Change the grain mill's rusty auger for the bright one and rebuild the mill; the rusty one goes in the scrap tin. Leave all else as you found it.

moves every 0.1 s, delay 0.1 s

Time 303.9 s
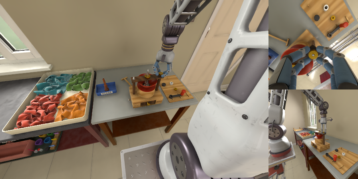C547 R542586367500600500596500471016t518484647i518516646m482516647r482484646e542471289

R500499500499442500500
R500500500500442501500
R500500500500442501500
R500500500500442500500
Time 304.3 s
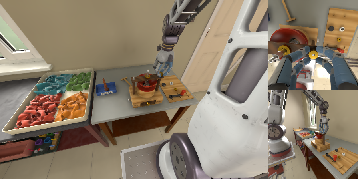C547 R542586367500600500591500542015t518484646i518516646m482516647r482484647e542471289

R500500500500442500500
R500500500500442500500
R500500501500442500500
R500500500500442500500
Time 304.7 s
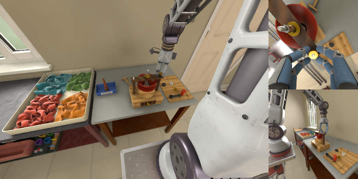C547 R542586367500600500519500598015t518484646i518516646m482516647r482484647e542471289

R500500500499442500500
R500500500499442500500
R500500500500442500500
R500500500500442500500
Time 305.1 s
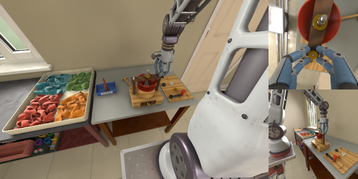C547 R542586367500600500440500580015t518484646i518516646m482516647r482484647e542471289

R500500500500443500500
R500500500500442500500
R500500500500442500500
R500500500499442500500
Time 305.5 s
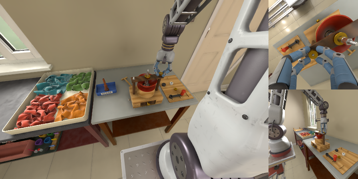C547 R542586367500600500402500520015t518484646i518516646m482516647r482484647e542471289

R500500500499442500500
R500500500500442500500
R500501500500442500500
R500501500500443500500
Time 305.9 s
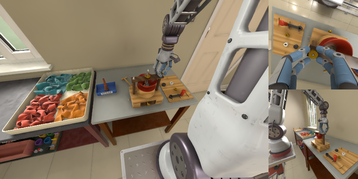C547 R542586367500600500419500441015t518484646i518516646m482516647r482484647e542471289

R500501500500446500500
R500501500500452500500
R500501500500470500500
R500500500500488500500
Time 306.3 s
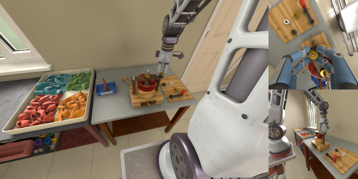C547 R542586367500600500479500402015t518484646i518516646m482516647r482484647e542471289

hold
hold
R500500500500503500500t500501500i500499500m500498500r500502500
R500500500500505500500t500505500i500495500m500495500r500505500
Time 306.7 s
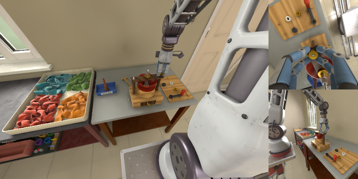C547 R542586367500600500483500401015t518485646i518516646m482516647r482484647e542471289

R500500500500511500500m500495500
R500500500500519500500t500505500i500495500m500495500r500505500
R500500500500534500500t500505500i500495500m500495500r500505500
R500501500500548500500t500499500i500495500m500495500r500505500
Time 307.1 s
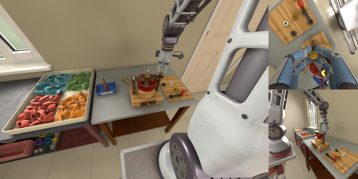C547 R542586367500600500455500411004t518490647i518510647m482510647r482490647e542471289

R500501500500556500500t500499500i500495500m500494500r500505500
R500500500500558500500t500502499i500499499m500498499r500501499
R500500500500558500500t500508497i500493496m500491495r500507496
R500500500500558500500t500513495i500487493m500484491r500515492
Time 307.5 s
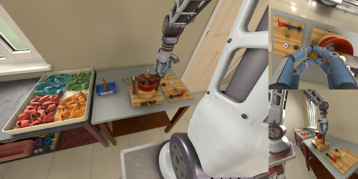C547 R542587367500600500404500472000t518492646i518506646m482507647r482493646e542471289

R500500500500558500500t500514494i500482491m500481490r500519490
R500500500500558500500i500484491r500518491
R500500500500558500500
R500499500500558500500i500484492m500481490
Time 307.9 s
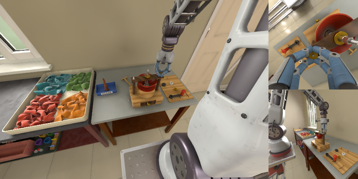C547 R542587367500600500410500543000t519494646i518505645m482506646r482495645e542471289

R500499500500558500500
R500500500500558499500
R500500500500558499500
R500500500501558500500
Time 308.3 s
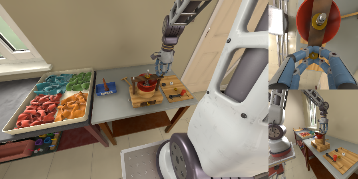C547 R542587367500600500481501598000t519494646i518505645m482506646r482495645e542471290

R500500500501558500500
R500499500500558500500
R500500500500558500500
R500500500500558500500
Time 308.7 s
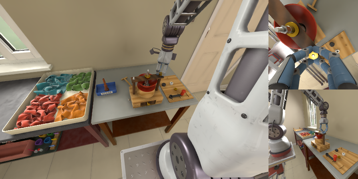C547 R542587367500600500560500580000t519494646i518505645m482506646r482495645e542471289

R500499500500558500500
R500500500500559500500
R500500500500559499500
R500500500500558499500
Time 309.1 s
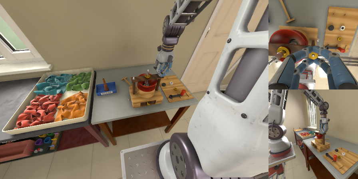C547 R542587367500600500600500509000t519494646i518505645m482506646r482495645e542471289

R500500500500558500500
R500500500500558500500
R500500500500558500500
R500500500500557499500
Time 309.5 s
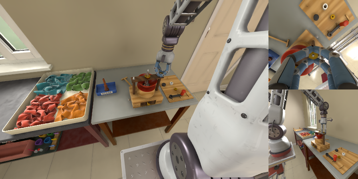C547 R542587367500600500573500432000t519494646i518505645m482506646r482495645e542471290

R500500500500554499500
R500500500500548500500
R500500500500530500500
R500500500500512500500
